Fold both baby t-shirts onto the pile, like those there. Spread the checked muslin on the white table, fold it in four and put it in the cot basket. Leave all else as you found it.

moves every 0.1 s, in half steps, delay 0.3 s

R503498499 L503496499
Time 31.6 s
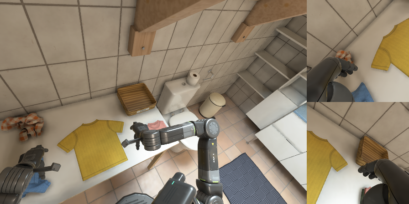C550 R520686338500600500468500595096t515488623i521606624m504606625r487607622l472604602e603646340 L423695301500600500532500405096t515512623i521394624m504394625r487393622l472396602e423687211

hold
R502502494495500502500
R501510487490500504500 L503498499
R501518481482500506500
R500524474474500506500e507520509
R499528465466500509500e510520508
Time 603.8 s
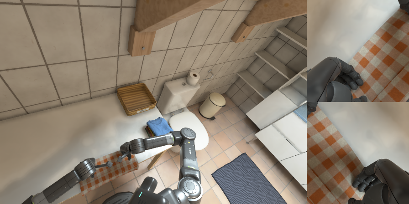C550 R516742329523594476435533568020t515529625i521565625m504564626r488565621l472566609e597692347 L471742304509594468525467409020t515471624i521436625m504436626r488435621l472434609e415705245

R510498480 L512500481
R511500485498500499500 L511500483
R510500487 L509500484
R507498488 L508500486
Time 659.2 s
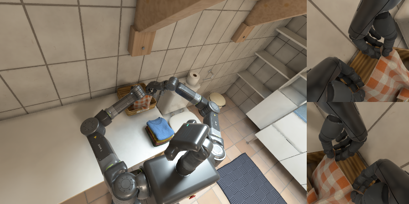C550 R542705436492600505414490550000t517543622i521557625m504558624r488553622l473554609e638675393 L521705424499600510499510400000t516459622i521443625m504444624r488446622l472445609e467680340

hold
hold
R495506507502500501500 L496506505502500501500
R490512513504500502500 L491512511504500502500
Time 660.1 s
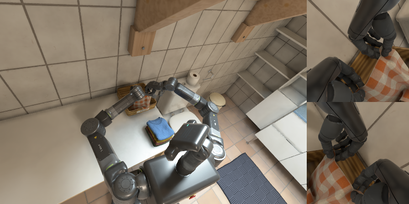C550 R541707438491599507414488550000t517543622i521557625m504558624r488553622l473554609e637677393 L519707426498599512499512401000t516459622i521443625m504444624r488446622l472445609e467682340

R485522520507500503500 L487522521507500503500
R485522520507500503500 L487522521507500505500
R487522521507500503500 L485524520507500505500
R487522521507500505500 L484522522507500503500
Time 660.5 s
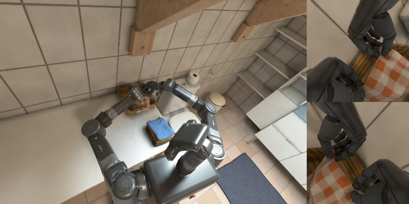C550 R538712443488599511414484549000t517543622i521557625m504558624r488553622l473554609e634680393 L517712431496599516499516401000t516459622i521443625m504444624r488446622l472445609e468684339

R486524522507500505500 L486524522507500503500
R486524522507500503500 L486524522507500503500
R487524521507500503500 L487524521507500503500
R487524521507500503500 L485522520507500503500
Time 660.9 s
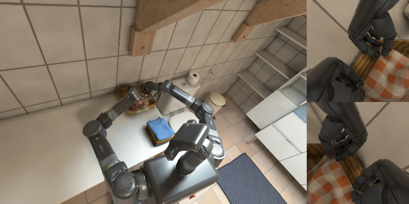C550 R535717448486598515415480548000t517543622i521557625m504558624r488553622l473554609e631683393 L514717436494598520498520402000t516459622i521443625m504444624r488446622l472445609e469687339

R487522521507502505500 L486524518507500505500e507506503
R488522519507500505500 L486524518507500505500e507504503
R489524517507500503500 L488522519507500503500
R489522517507500503500 L489522517506500502500
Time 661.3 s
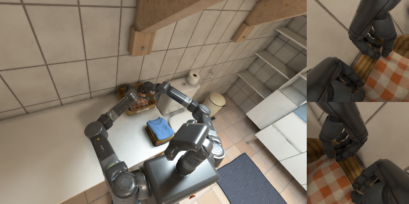C550 R532723454483596521415475547000t517543622i521557625m504558624r488553622l473554609e627687393 L510723442491596526498526403000t516459622i521443625m504444624r488446622l472445609e471690340

R489520517507500503500 L489522515506500502500
R489520517506500502500 L489520517507500503500
R489520515506500502500 L489520515506500502500
R490518513506500502500 L490518513506500502500
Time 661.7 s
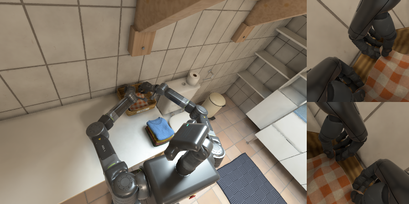C550 R529728458481595524416471546000t517543622i521557625m504558624r488553622l473554609e624689393 L508728446489595529497529404000t516459622i521443625m504444624r488446622l472445609e472691340

R493518512506500502500 L491518511506500502500
R494516510506502502500 L491516511506500502500
R494514510 L492514510504500502500
R494512510503500503500 L494514508504500502500
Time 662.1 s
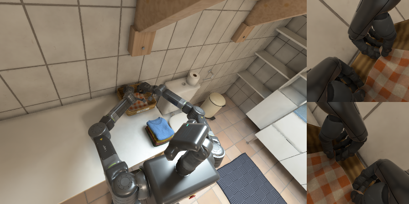C550 R527733462479594528417468545000t517543622i521557625m504558624r488553622l473554609e621692392 L506733450487594532497532405000t516459622i521443625m504444624r488446622l472445609e475693340

R494512508 L495512507503500503500
R497506503504500502500 L496506505
hold
L499498497
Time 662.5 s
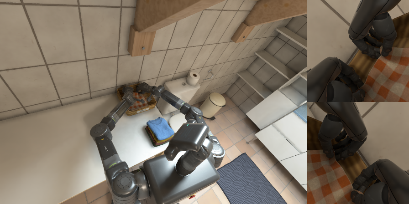C550 R525736465477593530417465544000t517543622i521557625m504558624r488553622l473554609e618694392 L504736452486593535496535406000t516459622i521443625m504444624r488446622l472445609e477695341

hold
hold
hold
hold
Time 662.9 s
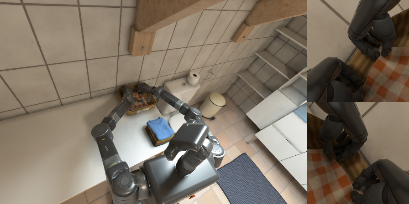C550 R525737465477592532418464544000t517543622i521557625m504558624r488553622l473554609e617694391 L504737453485592536495535407000t516459622i521443625m504444624r488446622l472445609e478695341

R498494499
R497492501502500501500 L498498499502500501500
R497492501504500502500
R497492501504500502500 L498498499502500501500
R497492501504500502500
R497490503504500502500 L501498498502500501500
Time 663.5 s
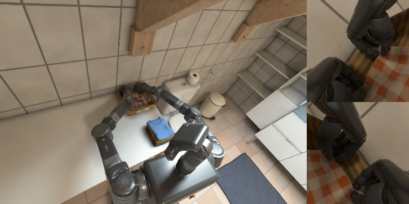C550 R525737466476592532418463544000t517543622i521557625m504558624r488553622l473554609e617694392 L504737454484592536495536407000t516459622i521443625m504444624r488446622l472445609e478696341

R497492503504500502500 L500498500504500502500
R497492501503500503500i499493498
R497492501503500503500
R497492501504500502500m500497500
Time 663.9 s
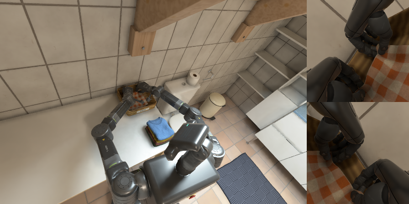C550 R524736467475591534418462543000t517543622i521557625m504558624r488553622l473554609e616694391 L504737454484591537495537407000t516459622i521443625m504444624r488446622l472445609e478696341

L499496497502500501500
R499494497502500501500t500507497m500497499
Rt500508497i500492497r500499500l500499500
hold
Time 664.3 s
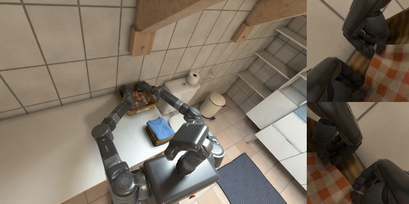C550 R523735468474589536419459542000t516542623i521557626m504557625r488553622l473554609e616694391 L504737454483591538495538408000t516459622i521443625m504444624r488446622l472445609e478696341

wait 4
R502496496
hold
hold
R501498498
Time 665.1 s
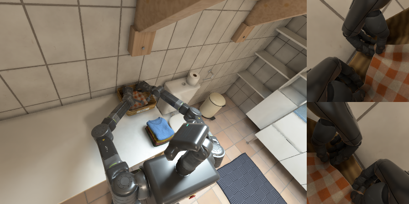C550 R523734468473589537419459542000t517542623i521557626m504557625r488552622l473553609e616694391 L504737454483591539495538408000t516459622i521443625m504444624r488446622l472445609e478696341

hold
R502496496t499505499i500494498r499501500l500502500e498492504 L499498497498500499500
R502496494498500499500t499497501i500500499m500501500r499506500l499506500 L499498497496500498500t500494498m500501500
R504494495497500497500t498492502i500503500m500503501r500508500l499508500 L500496496496500498500t500497499i500503499m500500501r500499500l500498500
Rl500507500 L500494494496500498500t499504501i500499500m500497501r500495500l500494500
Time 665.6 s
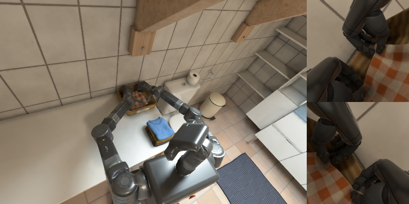C550 R524734468473589537419459542000t517542623i521557626m504557625r488552622l473553609e616694391 L504737454483591539495538408000t516459622i521443625m504444624r488446622l472445609e478696341

R502494494498500499500t499491501i500505501m500505501r500507500l500507500 L500492496497500497500t499509502i500495501m500494501r500492500l500492500
R501496492496500498500t500497500i500502500m500502500r500503500l500503500 L500492496497500497500t499509502m500496500
R503496493t500494500i500505500m500505500r500505500l500505500 L500494496496500498500t499510501i500493500m500494500r500492500l500493500
R500494494496500498500t500499500i500501500m500501500r500501500l500501500 L500492494496500498500t500504501i500498500m500498500r500497500l500497500
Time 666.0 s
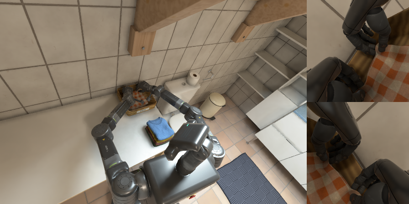C550 R524734468475590535418461542008t515536624i521559625m504559625r488559622l472561609e617693392 L504737454484592536496536407001t516459622i521443625m504443625r488445622l472443609e478696341

R502494494496500498500t500495500i500505500m500505500r500505500l500505500 L500492494496500498500t500505500i500495500m500495500r500495500l500494500
R502492494496500498500t500498500i500502500m500501500r500502500l500501500 L500490496497500497500t500502500i500498500m500498500r500498500l500498500
R502488494495500496500t500495500i500505500m500504500r500504500l500504500 L502488496495500496500t500504500i500496500m500496500r500496500l500496500
R500486494495500496500t500499500i500501500m500501500r500501500l500501500 L500484496494500498500t500502500i500498500m500498500r500498500l500498500
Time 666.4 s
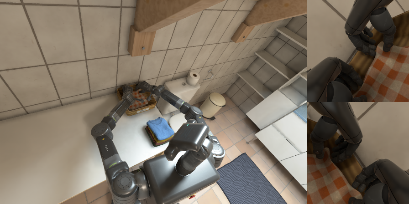C550 R525734467476591533418462543018t515530625i521563626m504563626r488564622l472566609e617692392 L504736453486593534496534406018t515470624i521437625m504436625r488436622l472434609e477694341

R500482494494500498500t500497500i500503500m500504500r500503500l500504500 L502480496494500498500t500503500i500497500m500497500r500497500l500497500
R503482493493500497500i500501500m500502500l501502500 L500478494494500498500
R502478494493500495500t500497500i500503500m500503500r500503500l501503500 L502478494495500496500t500503500i500497500m500498500r500498500l500497500
R502478494493500495500l500501500 L500476494495500496500m500498500r500498500
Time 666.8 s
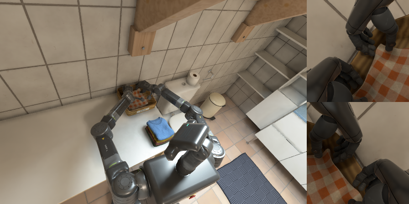C550 R525732466478593530417466544025t515527625i521567626m504567626r487567622l472569609e617691393 L504734453488594531497531405025t515473624i521433625m504433625r488432622l472430609e477693342

R501478492493500495500t500497500i500503500m500503500r500503500l500503500 L500474494494500498500t500503500i500498500m500498500r500498500l500498500
R504476491493500497500m500502500r500501500l500502500 L500474494494500498500i500498500m500498500r500498500l500498500
R506476492494500498500t500497500i500503500m500503500r500503500l500503500 L503474493495500496500t500503500i500498500m500498500r500498500l500498500
R508476492494500498500i500502500m500501500r500502500 L502474490495500496500i500498500m500498500r500498500l500498500e494480504
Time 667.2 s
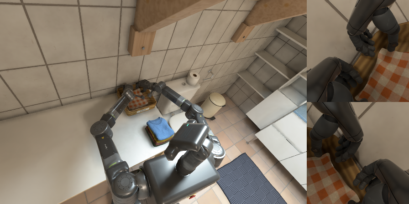C550 R526729465480595525416470546030t515524624i521569626m504570626r487570622l473572609e617688393 L504730452490596527498527404031t515476624i521430625m504430625r488430622l472427609e476690342

R509476489494500498500t501497500i500503500m500503500r500503500l500503500 L501472487495500496500t501503500i500498500m500497500r500497499l500497500
R510474487494498500500i500501500m500502500l500502500 L500472485495500496500i500498500
R514472488494498500500t500497500i500502500m500503500r500503500l500503500 L501472483496500494500t500503500i500497500m500497500r500497500l500497500
R516470487493500497500t500498500r500502500 L502470479t500502500
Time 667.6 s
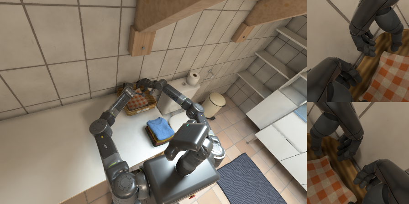C550 R527725464482596521416474547036t514522624i521572626m504572626r487573622l472575609e617685394 L505725451492597524498524403036t514479624i521428625m504428625r488427622l472425609e475687343

R519470486493500497500t500497500i500503500m500503500r500503500l500503500 L503470477497502497500t500503500i500497500m500498500r500498500l500498500
R520470484494500500500t500498500m500501500r500501500l500501500 L504468476495502496500m500498500r500498500l500498500
R524470484494500500500t500497500i500503500m500503500r500503500l500503500 L503468473495500496500t500503500i500497500m500497500r500497500l500497500
R523468481494500498500m500501500r500502500l500502500 L503468471495500496500
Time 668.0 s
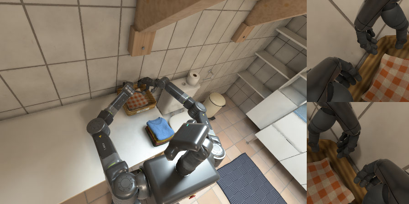C550 R530720462483597516415477548041t515519624i521575626m504575626r487576622l472578609e620683395 L505720447496598521499521402042t515482624i521425626m504424625r488424622l472422609e472685342

R525466482493500497500t500497500i500503500m500503500r500503500l500503500 L502466468496500494500t500503500i500497500m500497500r500497500l501497500
R526466480492500499500 L502466468496500494500
R530464480492500499500t500497500i500503500m500503500r500503500l500503500 L503464467t500503500i500498500m500498500r500497500l500498500
R531464478494498498500r500502500l500502500e527478498 L504464465495500496500i500498500m500498500l500498500
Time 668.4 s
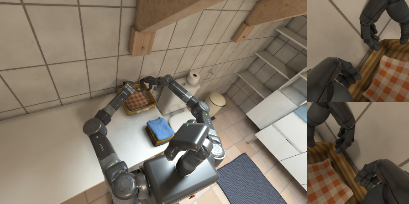C550 R535714459484598512415480549047t515516624i521578626m504578626r487579622l472581609e625680395 L506714442498598518499518402048t515485624i521422626m504421625r488421622l472419609e469683340

R533462479494498498500t500497500i500503500m500503500r500503500l500503500 L505462461495500496500t500503500i500497500m500498500r500497500l500498500
R533462477494500498500l500501500 L504462460495502496500m500498500l500498500
R533462477492500499500t500497500i500503500m500503500r500503500l500502500 L504462460495502496500t500503500i500497500m500497500r500498500l500498500
R531464478492500499500 L503462462495500496500
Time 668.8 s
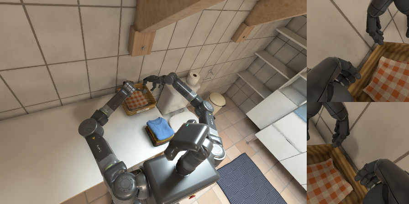C550 R541707455485599507415484550053t515513624i521581626m504581626r487581622l472584609e630677395 L507707436502599516499516401053t515487624i521419626m504419625r488418622l472416609e465681338

R520476484 L502476475r500499500
L500490489
L499498497
hold
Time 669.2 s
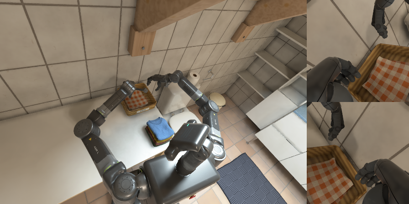C550 R548700450486599502414487550059t515510624i521584626m504584626r487584622l472586609e637673394 L508700428505599513499513401059t515490624i521416626m504416625r487416622l472413609e461678336

R499496497
hold
hold
R499496497 L501496498
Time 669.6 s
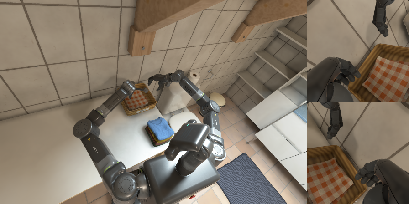C550 R549699450487599502414488550059t515510624i521584626m504584626r487585622l472586609e637673393 L508699427505599512499512401060t515491624i521416626m504416625r487415622l472413609e461678335

hold
hold
hold
R488504504498502499500 L497496492t500501500i500499500m500499500r500499500l500499500
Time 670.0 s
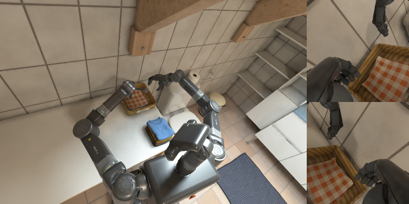C550 R549699450486599502414488550059t515510624i521584626m504584626r487585622l472586609e637673393 L508699427505599512499512401060t515491624i521416626m504416625r487415622l472413609e461677335

R477512508499504497500 L495494487t500502500i500498500m500498500r500497500
R468518510497506497500 L493494482501498498500l500498500
R467518512497508497500 L491494479t500502500i500498500m500498500l500498500e485496489
R464522513497510497500 L491494479500498500500t500502500i500498500m500498500r500498500l500498500
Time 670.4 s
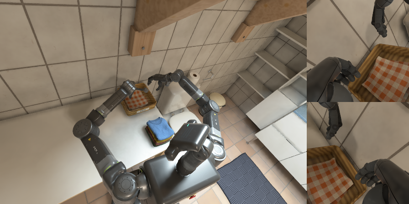C550 R547699451487599501415488551059t515510624i521584626m504584626r487585622l472586609e636673394 L508698426505599512499512401061t515491624i521415626m504415625r487415622l472413609e461677335

R463524515497510497500 L490494476500498500500t500503500i500498500m500498500r500498500l500498499
R463526515495510496500 L491492475498496499500i500497500m500497500r500497500
R463528515495510496500 L489492474t500503500l500497499
R466532514495512496500 L491492475500498500500t500503500i500497500m500497500r500497500l500495498
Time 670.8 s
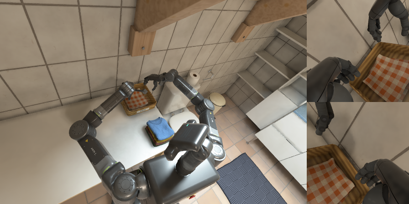C550 R540704453489599499418492556059t515510624i521584626m504584626r487585622l472586609e628674395 L506698423505599512501512401066t515493624i521413626m504413625r487412622l472410609e458677333

R469534513495512496500 L489492474501498498500
R471534512496512494500 L490492472498496499500t500504500i500497500m500497500r500497500l500496498
R474534511496512494500 L490492472498496499500
R482536507495512496500 L488492471t500504500i500496500m500496500r500496500l499494498
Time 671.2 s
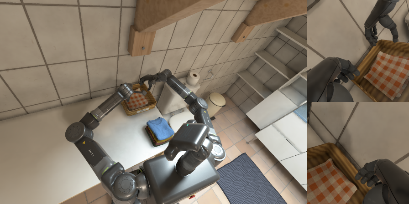C550 R533711457492600496422497563059t515510624i521584626m504584626r487585622l472586609e618674396 L504697418505599512503512401072t515497624i521409626m504410625r487409622l473409609e455677330

R487538505495512496500 L488492471500498500500
R492540503497508497500e474506495 L489490469500496500500t500503500i500496500m500496500r500496500l499494497
R495538502 L491490470498496499500
R497538501 L490492472498496499500t501504500i499497500m500496500r500497500l500496498
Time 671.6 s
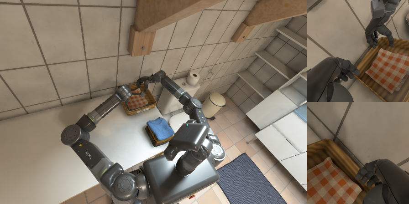C550 R528719459495600492428502569060t515510624i521584626m504584626r487585622l472586609e608676396 L502695412506599512505512401080t514501624i521406626m504406625r487405622l473407608e451677326

R497540501 L490492472
R500536500 L490492472500496500500t500504500i500497500m500496500r500496500l499494497
R499530497 L492492473t500502500
R501526498 L491492475498498499500t500502500i500497500m500497500r500496500l499496498
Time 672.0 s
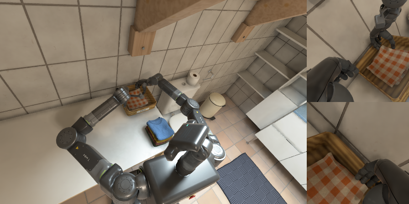C550 R527729460497600491429504571060t515510624i521584626m504584626r487585622l472586609e604679395 L499694406506599512508511401089t515505624i521401626m504401625r487401622l473403606e447677322

R501522498 L491492475498498499500t500502500i500497500m501497500l499495498
R501518498 L492492477498496499500t500502499r500497500
R503516497 L492494477t500502499i500498499m500498500l500497498
R503514497 L493494480500498500500t500502499m500498500r500498500l500498499
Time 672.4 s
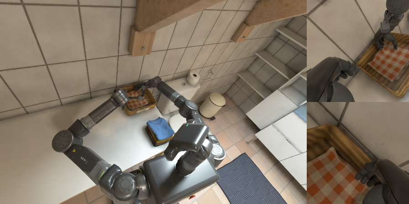C550 R527734460497600491429504571060t515510624i521584626m504584626r487585622l472586609e603682394 L497693401506599511510511401095t515508624i521398625m503398625r487397622l472401605e445676319

R501512498 L493494480500498500500
R501508498 L494494482t500502500i500495499m500498500r500498500l500498499
R501504498 L495494485500498500500
R503502499 L499496491
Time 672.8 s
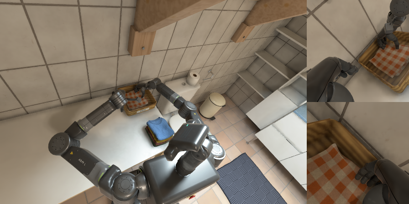C550 R527738460497600491429504571060t515510624i521584626m504584626r487585622l472586609e602684393 L496692397506599511512510401096t515510623i521399626m504395625r487395622l472396603e443676316

hold
hold
hold
hold
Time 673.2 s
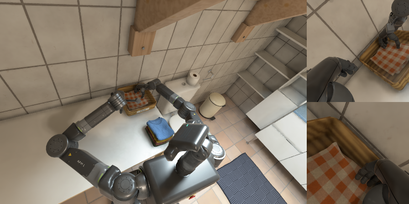C550 R527740460496600491429504571060t515510624i521584626m504584626r487585622l472586609e602684393 L495691395506599511513510401096t515512623i521394624m504394625r487393622l472395602e442676314

hold
hold
R503498499 L503498499
hold
L503498499
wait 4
R503498497
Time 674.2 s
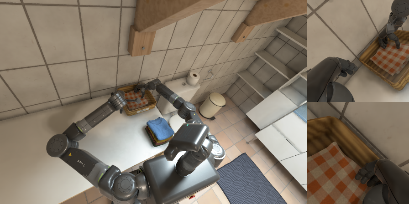C550 R527740460496600491429504571060t515510624i521584626m504584626r487585622l472586609e601684393 L495691395506599511513510401096t515512623i521394624m504394625r487393622l472395602e442676314

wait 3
R501486498
R501474498
R501464498
R503460497
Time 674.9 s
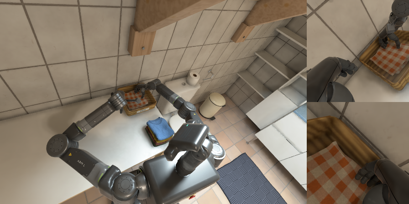C550 R527740460496600491429504571060t515510624i521584626m504584626r487585622l472586609e602685393 L495691395506599511513510401096t515512623i521394624m504394625r487393622l472395602e442676314

R504456495
R504454495
R502452494
R502450494t500498500i500502500m500502500r500502500l500502500
